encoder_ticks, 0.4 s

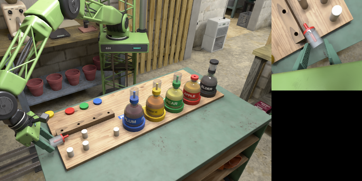R joints 19 64 59 25 75 46, 1028 -236 20, -10 47 -88, 97 24 2, 44. Torso joints 649. Base. Camera 1564 29 638, -82 6 -58, 6 100 2
2269,2775,2718,2337,2897,2570,44,649,0,0,2048

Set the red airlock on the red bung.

2266,2773,2724,2336,2892,2570,0,649,0,0,2048
